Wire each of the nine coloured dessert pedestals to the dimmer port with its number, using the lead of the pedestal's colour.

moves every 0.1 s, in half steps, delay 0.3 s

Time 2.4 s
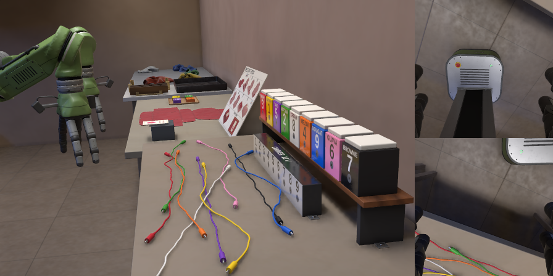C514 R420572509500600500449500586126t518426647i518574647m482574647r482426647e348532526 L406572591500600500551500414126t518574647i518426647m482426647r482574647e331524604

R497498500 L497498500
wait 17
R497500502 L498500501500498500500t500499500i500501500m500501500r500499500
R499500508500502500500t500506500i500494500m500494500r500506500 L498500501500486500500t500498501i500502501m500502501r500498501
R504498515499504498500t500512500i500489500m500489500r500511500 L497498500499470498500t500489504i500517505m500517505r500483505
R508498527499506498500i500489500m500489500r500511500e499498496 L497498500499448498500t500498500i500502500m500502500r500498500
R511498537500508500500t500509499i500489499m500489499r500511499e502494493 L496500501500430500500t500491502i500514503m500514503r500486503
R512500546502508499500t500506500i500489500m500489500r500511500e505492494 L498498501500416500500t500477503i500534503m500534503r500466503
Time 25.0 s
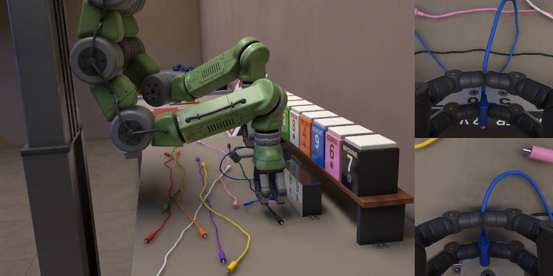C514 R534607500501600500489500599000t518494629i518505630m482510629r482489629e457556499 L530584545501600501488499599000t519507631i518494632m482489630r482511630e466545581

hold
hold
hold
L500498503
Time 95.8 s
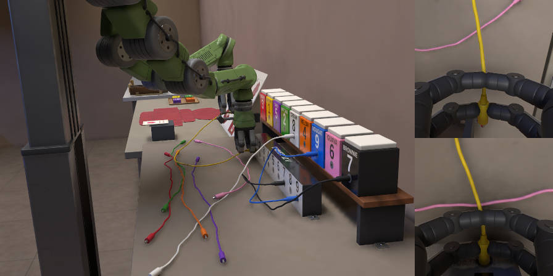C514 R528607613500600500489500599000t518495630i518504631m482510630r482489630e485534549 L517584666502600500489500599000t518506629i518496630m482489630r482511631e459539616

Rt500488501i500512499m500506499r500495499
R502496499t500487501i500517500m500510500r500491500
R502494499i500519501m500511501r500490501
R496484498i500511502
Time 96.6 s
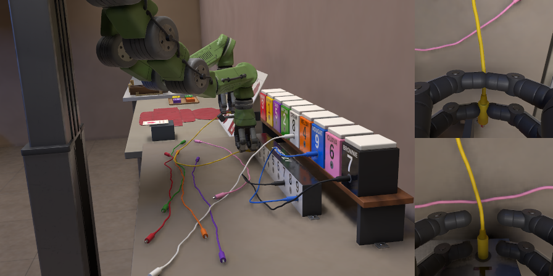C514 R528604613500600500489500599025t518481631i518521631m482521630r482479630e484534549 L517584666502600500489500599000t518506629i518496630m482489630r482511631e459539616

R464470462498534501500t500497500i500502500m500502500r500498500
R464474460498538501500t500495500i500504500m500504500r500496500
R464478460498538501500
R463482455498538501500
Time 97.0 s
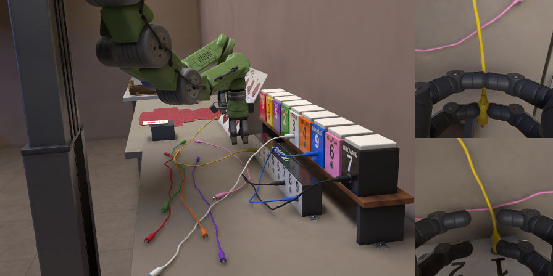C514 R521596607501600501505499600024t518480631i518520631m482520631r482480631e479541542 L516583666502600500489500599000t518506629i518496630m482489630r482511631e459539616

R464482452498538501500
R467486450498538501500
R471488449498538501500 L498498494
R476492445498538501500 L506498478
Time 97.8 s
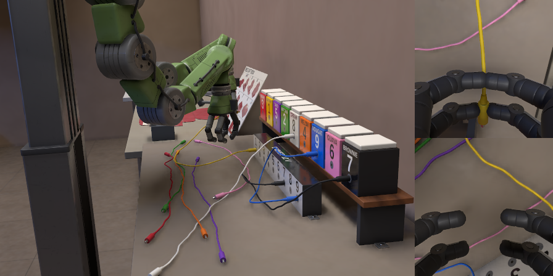C514 R508590587500600501558499582032t518476631i518524631m482524631r482476631e468550524 L518583662502600500489500599000t518506629i518496630m482489630r482511631e459539614

R491502442498536501500 L536496392
R493504442500536500500 L540498401
R493504442500538500500 L544500416
R493504442498538501500 L542502446
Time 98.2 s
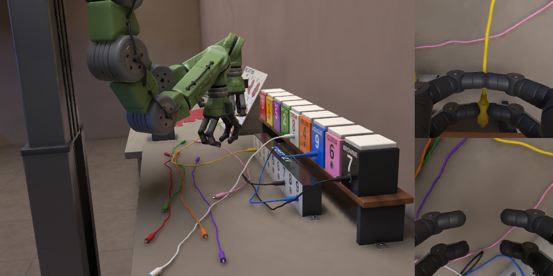C514 R506590575500600500578500562032t518476631i518524631m482524631r482476631e463553515 L526583640502600501489499599000t518506629i518496630m482489630r482511631e458541607

R493504442498536501500 L532504473
R495506441499536498500 L518502491
R493506442499538498500
R493504442498538501500
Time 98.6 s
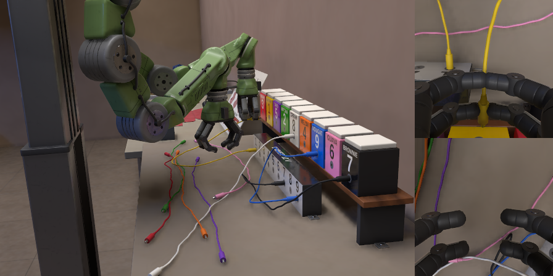C514 R505591562500600500592500538032t518476631i518524631m482524631r482476631e458555507 L534583628501600500489500599000t518506629i518496630m482489630r482511631e463541605

R493504442498536501500
R495504441500536500500
R495504441500538500500
R495504444499538498500
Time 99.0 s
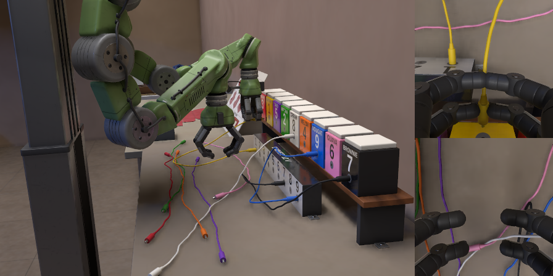C514 R504592550500600500599500511032t518476631i518524631m482524631r482476631e452556500 L535583628502600500489500599000t518506629i518496630m482489630r482511631e463541605

R493506442497536500500
R493506442498536501500
R494504446500534500500
R496504458499528498500
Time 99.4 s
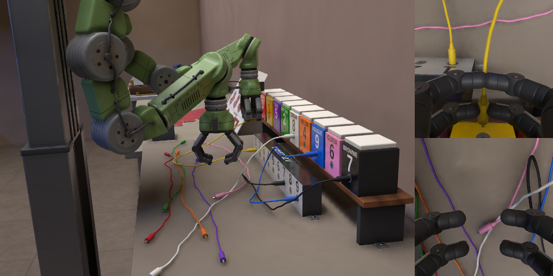C514 R504593537500600500599500483032t518476631i518524631m482524631r482476631e445557494 L535584628502600500489500599000t518506629i518496630m482489630r482511631e463542605

R495502471497518500500
R496500485498510501500
hold
hold
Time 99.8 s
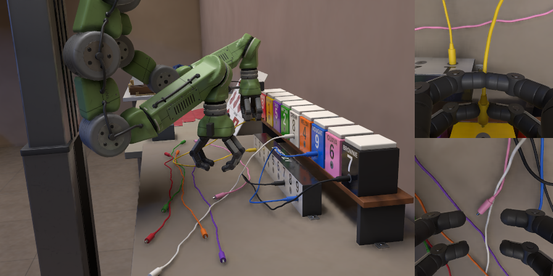C514 R503593528500600500593500463032t518476631i518524631m482524631r482476631e440556492 L535583628502600500489500599000t518506629i518496630m482489630r482511631e463541605

hold
R499500498
L500498500
L507496500501500502500
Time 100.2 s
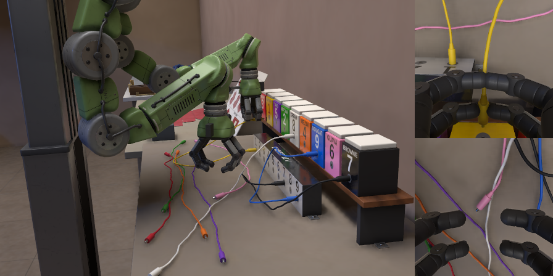C514 R503594527499600500592500461032t518476631i518524631m482524631r482476631e440556493 L535584628502600500489500599000t518506629i518496630m482489630r482511631e463541605

L513494500
L516492501500500503500
L514496502
L514496502
L510498500
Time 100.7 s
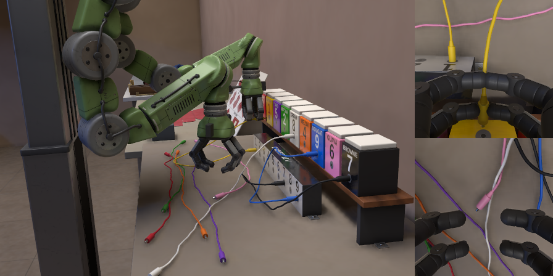C514 R503594527500600500592500461032t518476631i518524631m482524631r482476631e440556493 L537583628501600500489500599000t518506629i518496630m482489630r482511631e467540606

L510496500
L510496500
L513496500
L516496501
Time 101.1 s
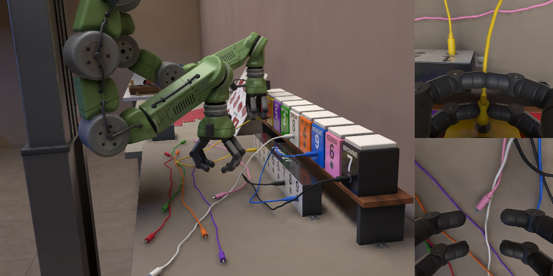C514 R503594527500600500592500461032t518476631i518524631m482524631r482476631e440556493 L540583629500600500489500599000t518506629i518496630m482489630r482511631e469539607

L518496501
L521496501
L521496501
L520496503
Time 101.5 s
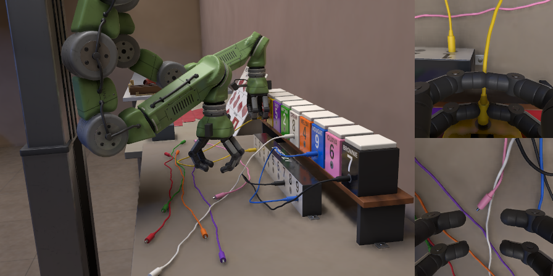C514 R503593527500600500592500462032t518476631i518524631m482524631r482476631e440556493 L541583629500600500488500599000t518506629i518496630m482489630r482511631e471539607

hold
hold
R506502501500500500500
hold
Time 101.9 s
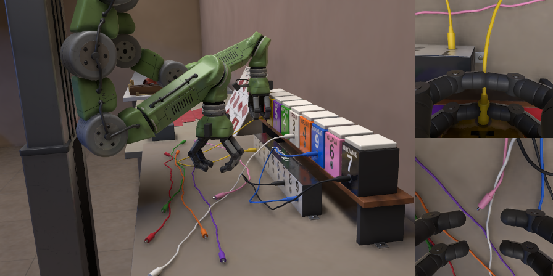C514 R502593527500600500592500462032t518476631i518524631m482524631r482476631e440556493 L542583629500600500488500599000t518506629i518496630m482489630r482511631e472539607

L518494501
hold
L507496500
L497496500
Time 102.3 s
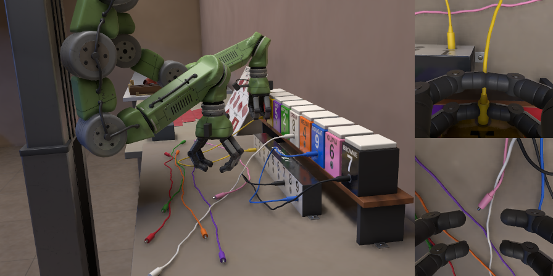C514 R502593527500600500592500462032t518476631i518524631m482524631r482476631e439556492 L542583629500600500488500599000t518506629i518496630m482490630r482511630e472539607

L496496498r500470475
L496496498
hold
hold
R497514492500492500500t500499500i500502500m500502500r500498500
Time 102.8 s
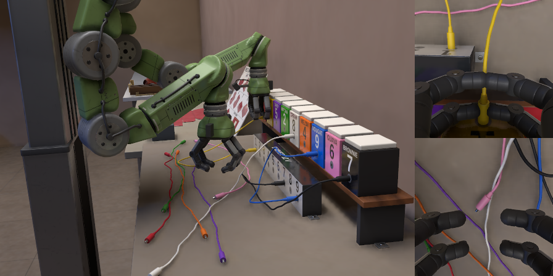C514 R504594527500600500592500461032t518476631i518524631m482524631r482476631e440556492 L542583629500600500489500599000t518506629i518496630m482490630r482511631e471539607

R496534488500486500500
R495550486502482499500m500501500
R495556486502478499500
R494558489502482499500
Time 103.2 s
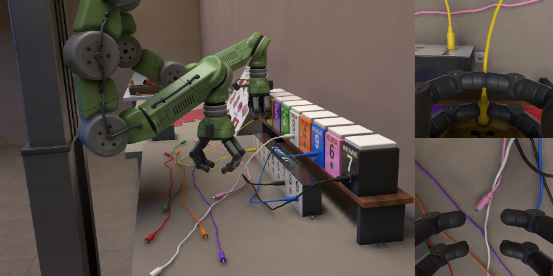C514 R503596527500600500594500465034t518475631i518525631m482525631r482475631e438557492 L542583629500600500489500599000t518506629i518496630m482490630r482511631e471539607

R497554492499490498500
R496538495
R499520498t500503500i500497500m500497500r500503500
Rt500506500i500495500m500495500r500505500
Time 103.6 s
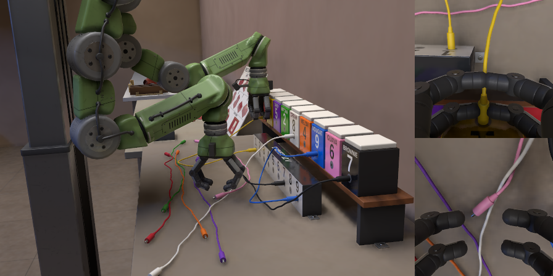C514 R503608524499600500597501478035t518475631i518526631m482525631r482474631e434557490 L542583629500600500489500599000t518506629i518496630m482490631r482511631e471539607

Ri500495500m500495500r500505500
Ri500495500m500495500r500505500
Ri500495500m500495500r500505500
Rt501501500i500495500m500495500r500505500
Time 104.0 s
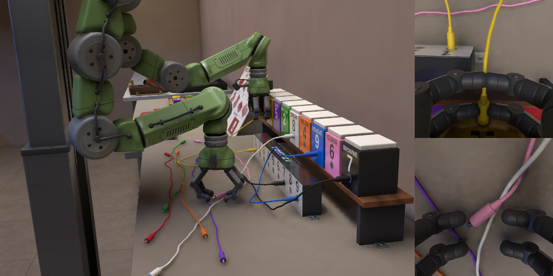C514 R503612524500600500598500478028t518479631i518523631m482522631r482477631e434557490 L542583629500600500489500599000t518506629i518496630m482490631r482511631e471539607

Rt501502500i500495500m500495500r500505500
Rt500501500i500498500m500495500r500505500
Rt500498500i500501500m500495500r500505500
Rm500495500r500505500
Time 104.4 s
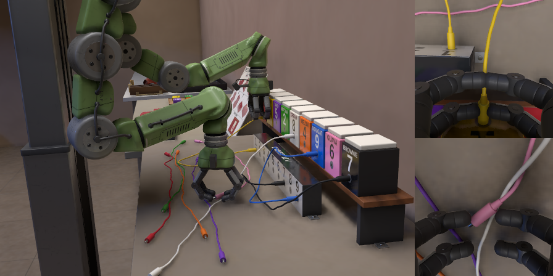C514 R503612524500600500598500478021t518481631i518518631m482517631r482483631e434557490 L542583629500600500489500599000t518506629i518496630m482490631r482511631e471539607

Rm500495500r500505500
Rm500495500r500506500
Rm500495500r500506500
Rm500495500r500506500
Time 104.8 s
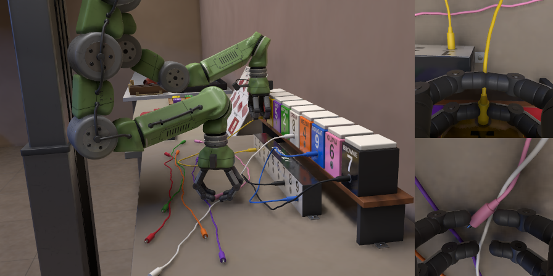C514 R503612524500600500598500478022t519480631i518517631m482511631r482488631e434557490 L542583629500600500489500599000t518506629i518496630m482490631r482511631e471539607

Rt500511495i500487493m500489492r500511492
R498500497t500505500i500497499m500497499r500503499
Rt500507501i500496501
Rt500504499i500495498m500491495r500509495
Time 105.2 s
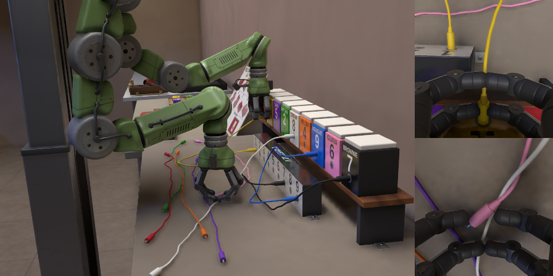C514 R503612524500600500598500478022t519479631i518518631m482507631r482494632e434557490 L542583629500600500489500599000t518506629i518496630m482490631r482511631e471539607

Rt500512492i500483489m500480485r500521484
Rt500518486i500473478m500471474r500529473
hold
Rt499515491i500477485m500474480r500526479
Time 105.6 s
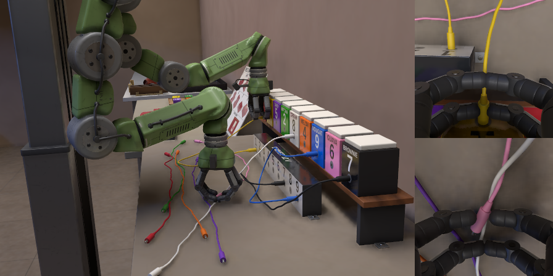C514 R503612524500600500598500478009t519487630i518512629m482506631r482495631e433557490 L542583629500600500489500599000t518506629i518496630m482490630r482511631e471539607

Rt499511494i500482490m500478486r500522485
Rt499508497i500488494m500483491r500517490
Rt500508496i500487493m500483490
Rt500509495i500486492m500482489r500519488
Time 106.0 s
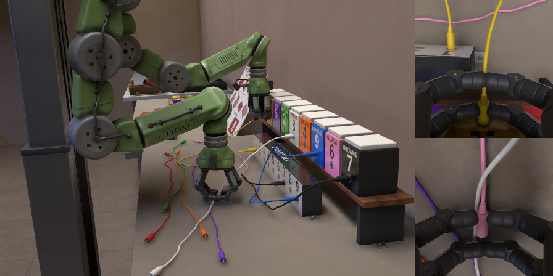C514 R503613524500600500598500478006t519488629i518510629m482505630r482495630e433557490 L542583629500600500489500599000t518506629i518496630m482490631r482511631e471539607

Rr500519488
hold
hold
hold
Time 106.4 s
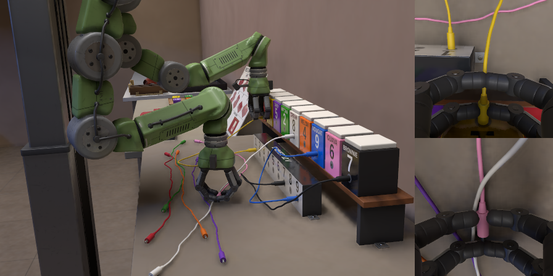C514 R503612524500600500598500478006t518489630i518511630m482505631r482495631e433557490 L542583629500600500489500599000t518506629i518496630m482490631r482511631e471539607

R507492490500492500500 L499498498
R518488481500484500500 L503498498t501485488i500524480m500525480r500474480
R524488472500480500500 Lt500498496i500507493m500511492r500489492
R526492465500476500500 L503496500t500510501i500489500m500495499r500505499
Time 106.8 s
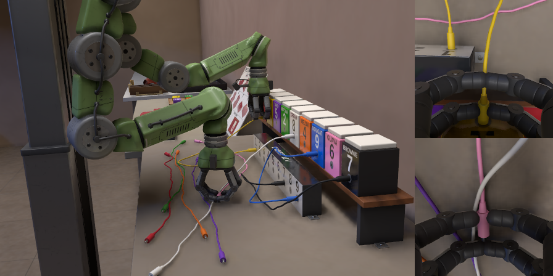C514 R503612524500600500598500479006t518489630i518511630m482505631r482495632e434557491 L542583629500600500489500599000t518506629i518496630m482490630r482511630e471539607

R527498459500474500500 Lt500514502i500484501m500491500r500509500
R522502456500474500500 L500494500i500483502m500490500r500510500
R518506454500474500500 L494484499t500506501i500490502m500492501
R514508456500476500500 L487470500m500497501r500503501
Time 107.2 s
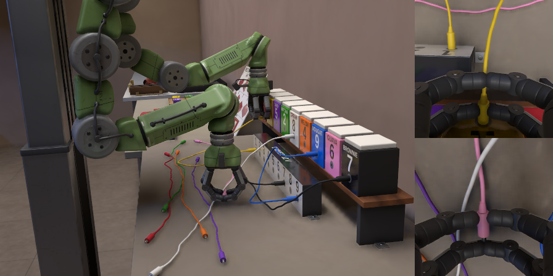C514 R508610517500600500600500495006t518489630i518511630m482505631r482495632e436557494 L542583629500600500488500599001t518510629i518493628m482488630r482512630e471539607

R511506462499478498500 L474466505500494500500
R509504468499482498500t500508496i500488493m500484491r500516490 L464472512500484500500m500501500r500499500
R504502482499490498500t500503499i500495498m500494497r500506497e505502504 L461480518500474500500r500499500e472486499
R501500494t500499500i500501500m500500501r500500501 L462488519500466500500e473488501
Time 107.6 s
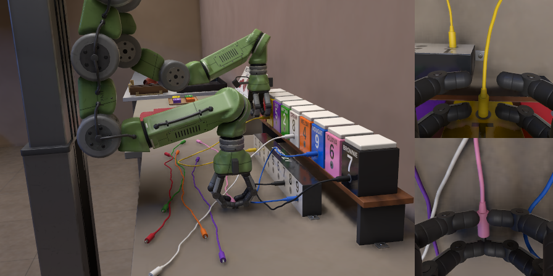C514 R513612508499600501599501514006t518489630i518511630m482505631r482495632e437558497 L541578629500600500488500599023t518519631i518480631m482480631r482521631e470537607

R499498498t500498500m500501500r500499500e500500500 L462494519500462500500e472488499
R499494498t500498499i500502499m500501499r500499499 L462496519500460500500e473492498
R498478501500502500500t500497500i500503500m500502499r500498499e500500500 L463496518498462501500e476492498
R498458504500506500500t500495500i500506500m500506499r500494499e503502500 L463498521501462502500e476494498
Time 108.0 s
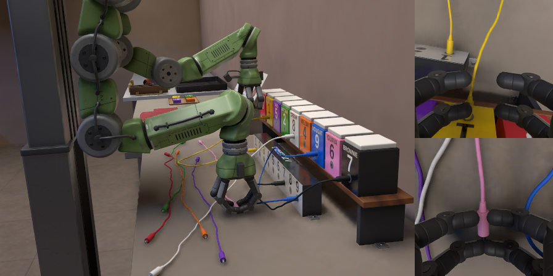C514 R514612505500600500598500520007t518488630i518511631m482506633r482494633e437558498 L533575633501600500468500595023t518519631i518480631m482480631r482520631e463535606

R497430515500508500500t500492501i500509501m500512499r500487499e516502498 L462500519501460502500
R493412528498510501500t500495501i500506500e523498497 L462500519500460500500
R494424532500508500500t500498500i500503500r500492499e518500497 L463500521500462500500e478498497
R496448528501506502500e512502499 L464504522500462500500e480498497
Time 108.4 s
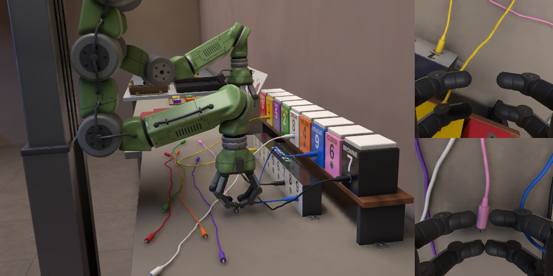C514 R514606505500600500598500517016t518484630i518515630m482510632r482490632e438558498 L525574637500600500442500581023t518519631i518480631m482480631r482520631e457534606

R497474515 L466506521500462500500
L466506521500462500500
R497500500 L467508523501462502500
R497500500500502500500 L468510524501460502500
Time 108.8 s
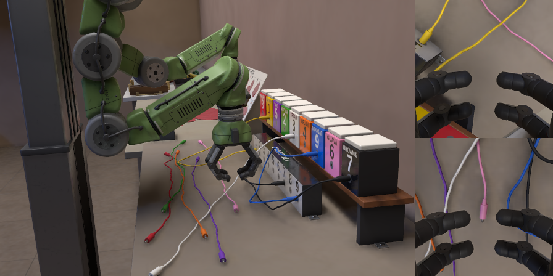C514 R513592511501600500599499512024t518480630i518520631m482519631r482481631e442557497 L518575641501600500421500561023t518519631i518480631m482480631r482520631e452535605

L468512524500462500500
L468514524500462500500
L471516525500462500500
L472516526500460500500
